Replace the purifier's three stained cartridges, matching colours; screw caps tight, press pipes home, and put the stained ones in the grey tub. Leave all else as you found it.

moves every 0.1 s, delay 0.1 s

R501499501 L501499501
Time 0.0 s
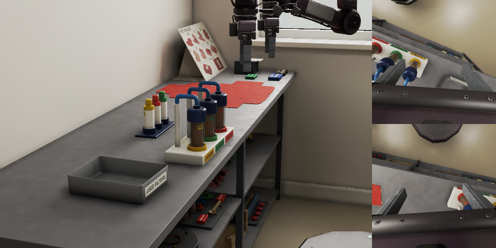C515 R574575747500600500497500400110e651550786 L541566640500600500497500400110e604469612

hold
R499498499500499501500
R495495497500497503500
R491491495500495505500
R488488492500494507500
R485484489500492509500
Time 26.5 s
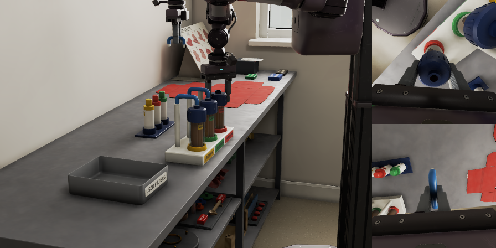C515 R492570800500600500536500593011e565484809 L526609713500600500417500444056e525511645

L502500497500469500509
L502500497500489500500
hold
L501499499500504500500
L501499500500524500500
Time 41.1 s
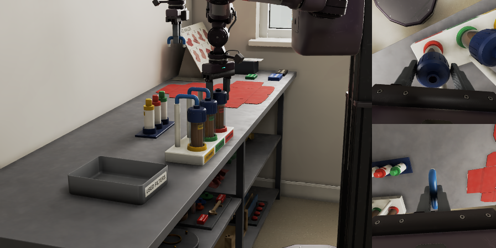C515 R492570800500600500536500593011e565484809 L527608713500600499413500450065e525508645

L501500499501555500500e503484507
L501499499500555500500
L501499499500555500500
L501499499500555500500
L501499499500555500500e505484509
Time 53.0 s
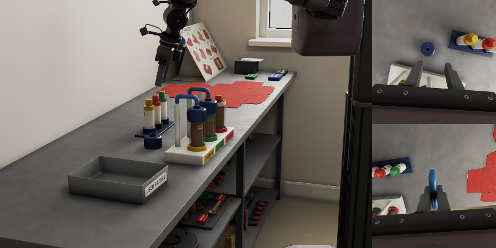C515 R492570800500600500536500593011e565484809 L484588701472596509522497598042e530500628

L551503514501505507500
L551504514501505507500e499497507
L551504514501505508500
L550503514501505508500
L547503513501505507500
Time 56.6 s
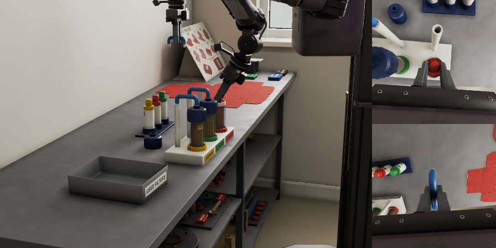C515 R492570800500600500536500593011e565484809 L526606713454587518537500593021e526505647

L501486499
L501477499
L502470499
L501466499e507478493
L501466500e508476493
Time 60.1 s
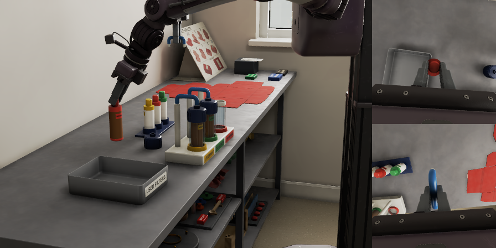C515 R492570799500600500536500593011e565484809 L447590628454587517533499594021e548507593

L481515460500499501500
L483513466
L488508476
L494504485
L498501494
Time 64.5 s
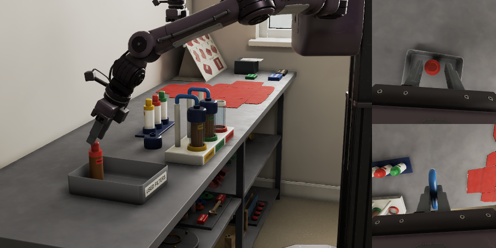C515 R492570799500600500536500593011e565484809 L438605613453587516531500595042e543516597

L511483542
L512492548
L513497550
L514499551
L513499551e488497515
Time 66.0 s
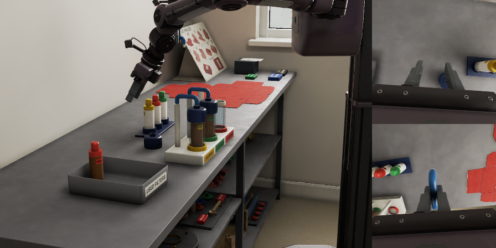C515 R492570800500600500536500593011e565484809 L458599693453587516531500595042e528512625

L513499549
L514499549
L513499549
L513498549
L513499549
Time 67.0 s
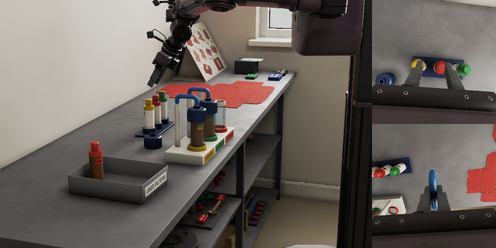C515 R492570800500600500536500593011e565484809 L471599745453587515531500595042e528517667

L502499504
hold
hold
hold
hold
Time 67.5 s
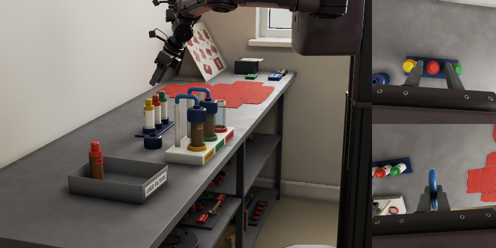C515 R492570800500600500536500593011e565484809 L471599747453587516531500595042e528517669

hold
L501499497
hold
hold
hold
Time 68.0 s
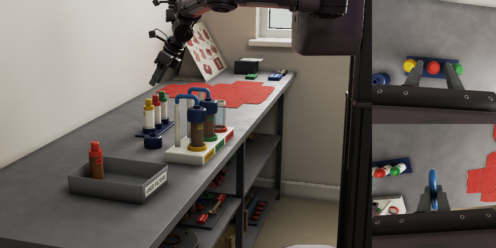C515 R492570800500600500536500593011e565484809 L471599747453587516531500595042e528517668

L502503499
L502508499
L502516500
L502522500500501501500
L501522500
L501519498
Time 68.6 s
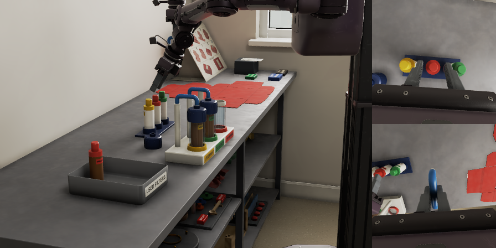C515 R492570800500600500536500593011e565484809 L472607747452587516532501595042e529522670

L501514498
L501509499
L501504499
hold
L502499499
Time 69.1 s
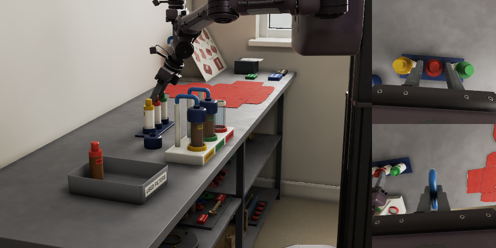C515 R492570800500600500536500593011e565484809 L471613747452586516532501595042e529525671

L502498499500500500474
hold
hold
hold
hold
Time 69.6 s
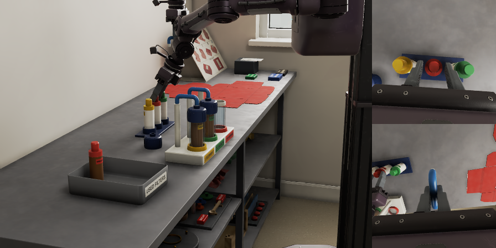C515 R492570800500600500536500593011e565484809 L471613747452587516532501595032e529525671

hold
hold
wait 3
L501493498
L501486498
L501476499e499485501
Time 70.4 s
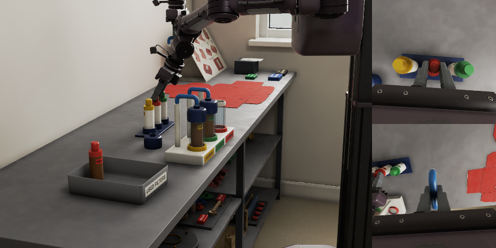C515 R492570800500600500536500593011e565484809 L471611747452587516532501595021e529524670

L502467499
L503458498
L505452496
L511452492500501500500
L520455487
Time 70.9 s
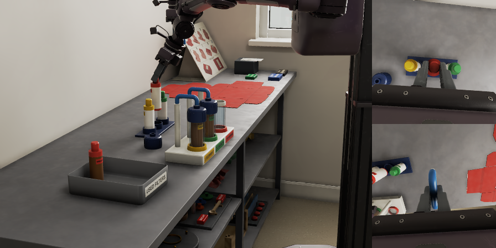C515 R492570800500600500536500593011e565484809 L473590747452586516533501595021e528510665

L530464482
L537472477
L540478475500501500500e502478474
L541481474e506471476
L542482474e510466479
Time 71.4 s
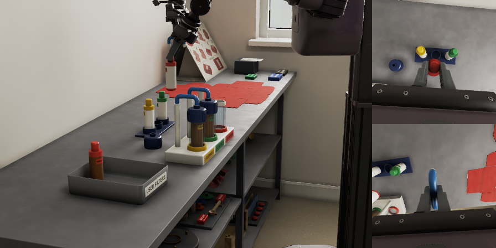C515 R492570800500600500536500593011e565484809 L490573736452586517534500594021e528497650

L542483474e514463482
L543483474500501499500e517463482
L543483474e518468483
L543485473e519471483
L542490474e518476485
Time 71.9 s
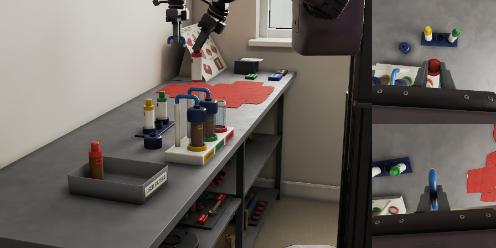C515 R492570800500600500536500593011e565484809 L513564722452586518535500594021e538478640

L535505478499501499500e509489491
L525519484
L514522491
L506516497
L502508499
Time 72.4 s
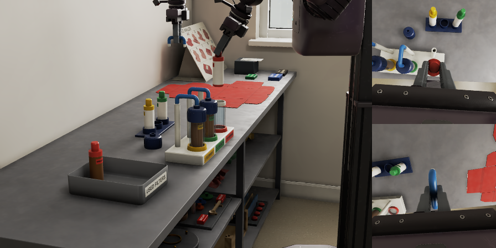C515 R492570800500600500536500593011e565484809 L526569713453587517536501593021e539476639

hold
hold
hold
L501505499
L501513500
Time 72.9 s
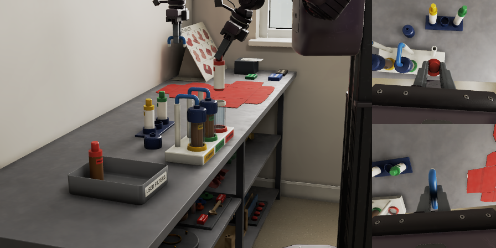C515 R492570800500600500536500593011e565484809 L526571713453587518536501593021e538477639

L501518500501500501500
L501520499
L501519499
L502519499
L502521499
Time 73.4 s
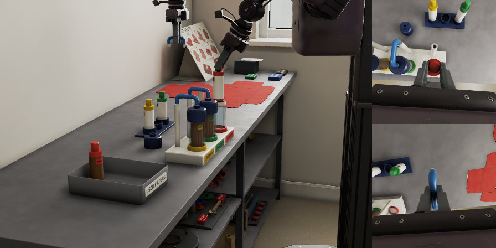C515 R492570800500600500536500593011e565484809 L526581713453586518536500593021e534483644

L501526499e492514508
L501531499e491517510
L501533499e490521510
L501531499e491522509
L501526499e494517509
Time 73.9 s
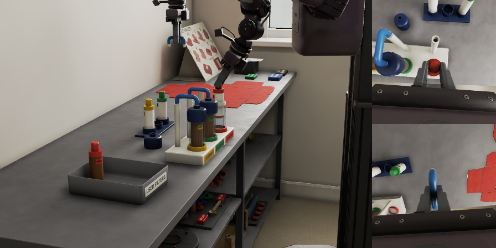C515 R492570800500600500536500593011e565484809 L526598713453586518536500593021e529493650

L502519499
L502512499
L501506499
L501501499
hold
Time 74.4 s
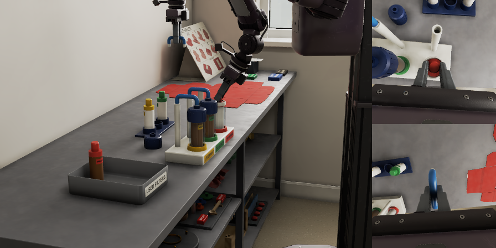C515 R492570800500600500536500593011e565484809 L526606713453586518536500593021e528497653

hold
L501500499500500499521
hold
hold
hold
L501499499
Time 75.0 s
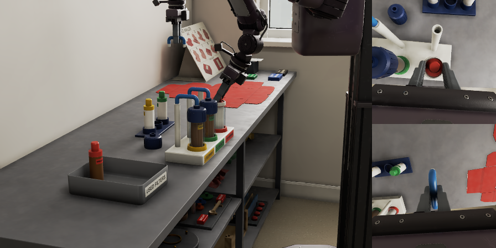C515 R492570800500600500536500593011e565484809 L526606713453587518536500593042e528497653

hold
L501498499
L501493499
L501486499500500500538
L501477499500499499500
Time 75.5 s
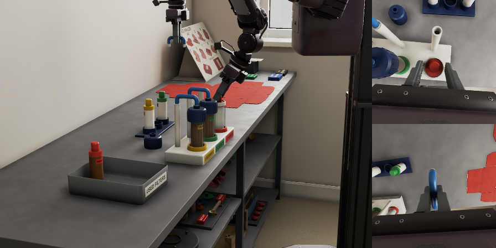C515 R492570800500600500536500593011e565484809 L526603713453587518536500593042e529495651

L498470500500498496500
L484471502499496492500
L469478504499494490500
L459493506499494490500e499503490
L455507506499495491500e496510500
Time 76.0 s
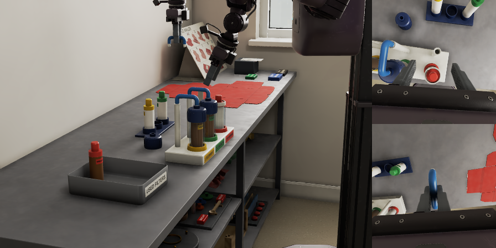C515 R492570799500600500536500593011e565484809 L514591715465593513528497596080e531490642

L455514502499495492500e494515504
L455515495499495492500e494516504
L457515487499494492500
L459515480499494492500
L461515474499495493500
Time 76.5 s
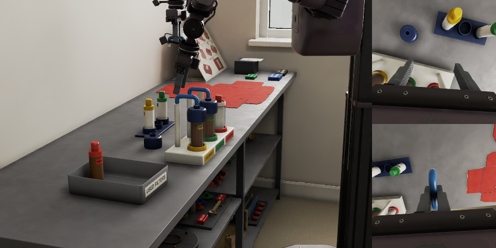C515 R492570800500600500536500593011e565484809 L489600712480598508517496598080e528499644

L464516470498495493500
L469522470498494492500
L475529474498494492500
L484534481498495493500
L492535488498495494500
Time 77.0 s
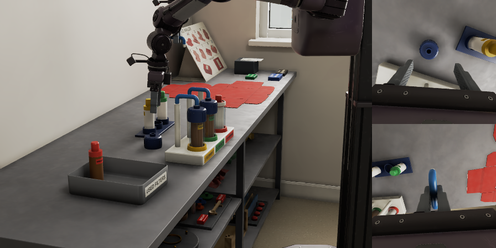C515 R492570800500600500536500593011e565484809 L473614698495600503507498600080e525511649

L498527494498496495500e500531521
L501517498499498497500
L502507498
L502501499
hold
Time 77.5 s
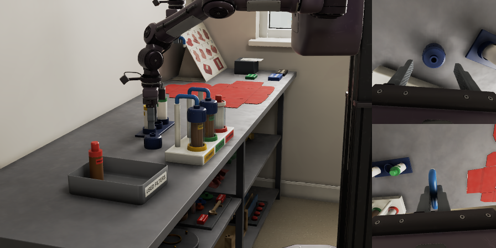C515 R492570800500600500536500593011e565484810 L472623697500600501503499600080e525519654

hold
L502504499500499500500
L502510499
L502517499
L502522498499500500500e503523513
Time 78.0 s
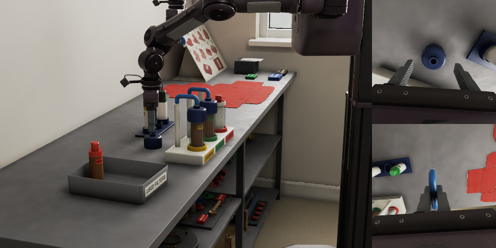C515 R492570800500600500536500593011e565484809 L472628697500600501502499600080e525523655

L502524498e505527513
L502522499
L502517499
L502512498
L502509498
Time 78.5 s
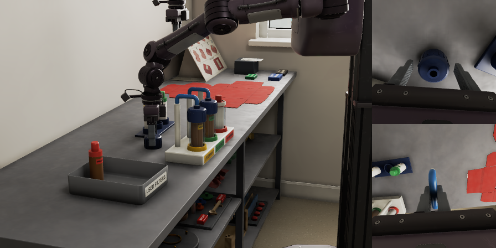C515 R492570800500600500536500593011e565484809 L472639697500600500502500600080e527532659

L502507498e504514508
L501503499
hold
hold
L502499498500500500472
hold
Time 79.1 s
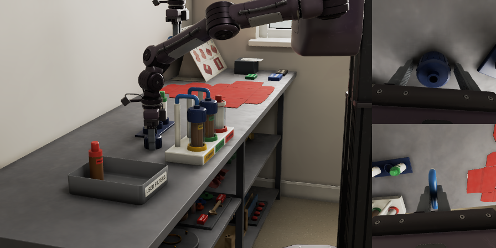C515 R492570800500600500536500593011e565484809 L472641697500600500502500600080e528535661

hold
hold
hold
hold
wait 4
L503499498
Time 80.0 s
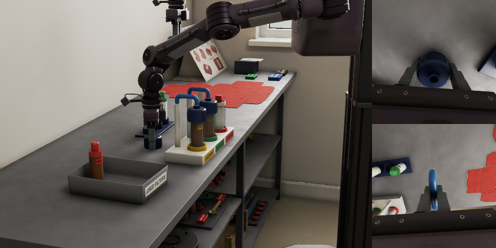C515 R492570800500600500536500593011e565484809 L472641697500600500502500600057e528536661

L504499498
hold
hold
hold
L502492499500499501490
L502483499500498501500
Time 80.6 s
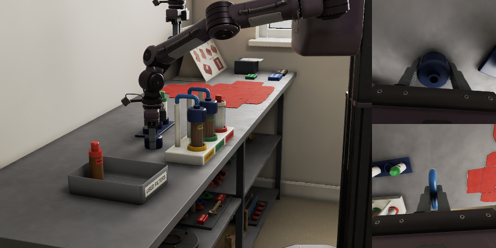C515 R492570800500600500536500593011e565484809 L472641697500600499502501600057e527534659

L501470498500493500500
L503460498500488499500
L502451498500485500500
L503448498500483500500
L503446499500483499500
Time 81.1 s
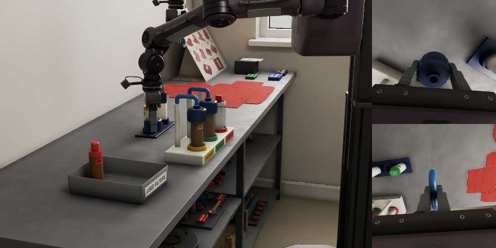C515 R492570800500600500536500593011e565484809 L472621697499600499482500598057e525521650

L504447500500483499500e500471495
L511450503500481500500e503464494
L521454505500479500500e505462493
L534465508500480500500e506467492
L544476512500481500500e507472491
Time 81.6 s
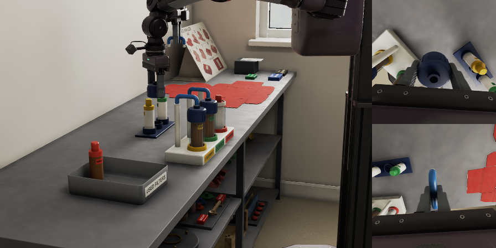C515 R492570800500600500536500593011e565484809 L478594699499600499448500586057e527502644

L550486513500481499500e506479493
L551490514501482499500e505484496
L551492515501483499500e505487498
L551493514500482499500e503492501
L551494515500482500500e503491506
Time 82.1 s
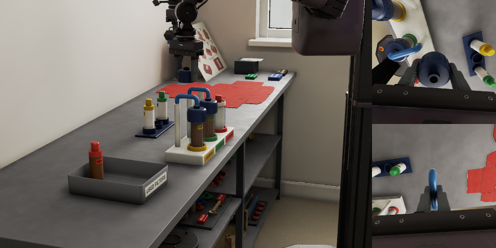C515 R492570800500600500536500593011e565484809 L506587706500600500422500563057e530493640

L550498514500482500500e501495508
L541512511500480500500e496508509
L529525508500480499500e492520510
L516524504501486499500e494518508
L505517500501492500500
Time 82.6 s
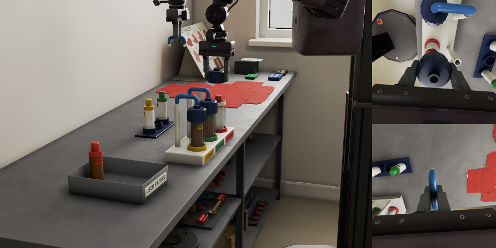C515 R492570800500600500536500593011e565484809 L527593713500600499405500533057e528496645

L501508499
hold
L502499499
hold
hold
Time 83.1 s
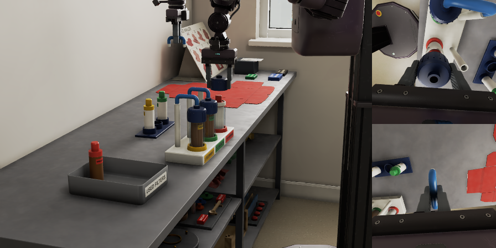C515 R492570800500600500536500593011e565484809 L528596713500600500404500528057e528498645

hold
L500500499
L499500499
hold
hold
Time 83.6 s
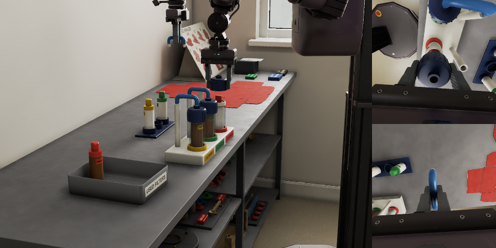C515 R492570800500600500536500593011e565484809 L527597713500600500404500528057e528498645

hold
L501504499
L501509499
L501514499
L501517499
L501517499
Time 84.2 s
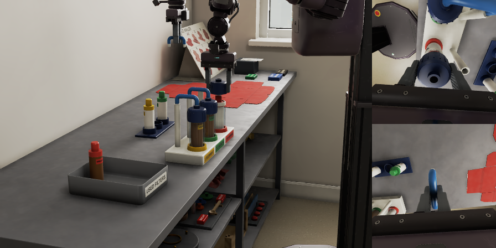C515 R492570800500600500536500593011e565484809 L527602713500600500404500528057e527502646

L501513499
L501510499
L501507499
L501503499
hold
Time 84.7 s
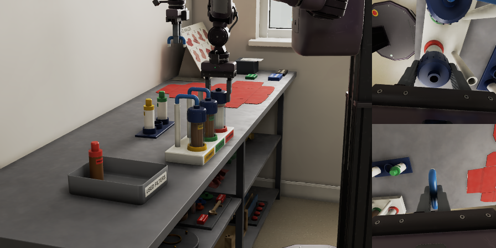C515 R492570800500600500536500593011e565484809 L527607713500600500404500528057e526505647

hold
hold
L501502499500521500500
L501502499500542500500e503488509
L501502499500550500500
L501502499500551500500
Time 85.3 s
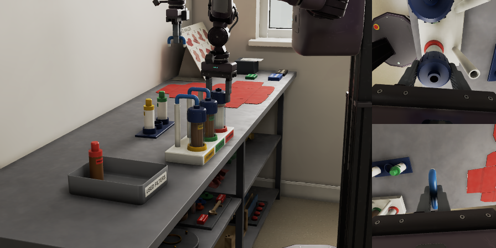C515 R492570800500600500536500593011e565484809 L527607713500600500423500564057e527500649

L501502499500550500500
L500502500500551500500e505487511
L500502500500551500500
L500502500500550500500e506487512
L500502500500550500500
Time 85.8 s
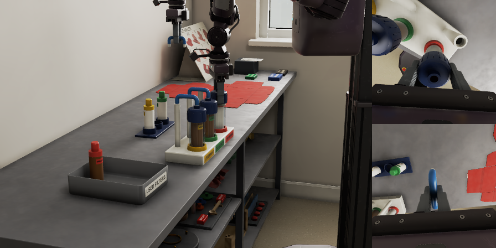C515 R492570799500600500536500593011e565484809 L527608713500600500507500600057e530492653

L500502500500551500500
L500502500500551500500e508487516
L500502500500551500500
L500502500500551500500
L501502500500551500500e504497508
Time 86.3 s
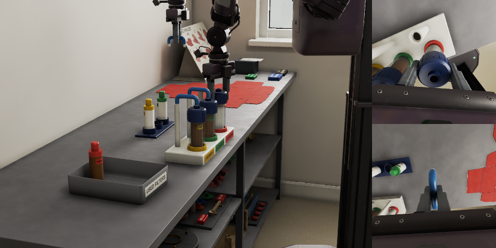C515 R492570800500600500536500593011e565484809 L527608713500600500586500552057e535484659

L501502500500551500500e500503503
L501502501500551500500e498504502
L501502501500550500500e498504502
L501502501500550500500e498504501
L501502501500551500500e500502503
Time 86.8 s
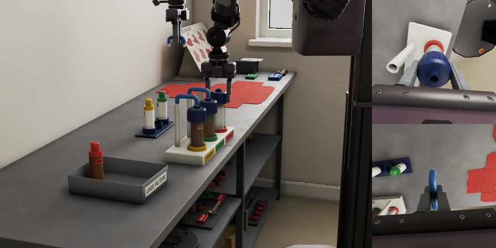C515 R492570799500600500536500593011e565484809 L527608713500600499592500460057e535485659

L501502501500551500500e499503502
L501502500500551500500
L501502500500547499510
L502502500500530500508
L502502500500511500500
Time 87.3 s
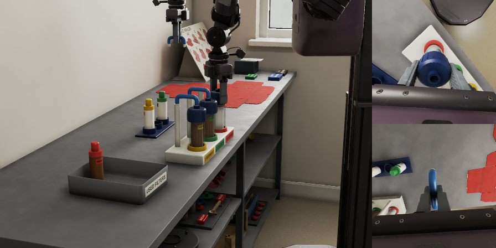C515 R492570800500600500536500593011e565484809 L527608713500600500527500404057e537482662

hold
L501500499500496500500
L501499498500477500500
L501499498500456500500
L501499499500447500500
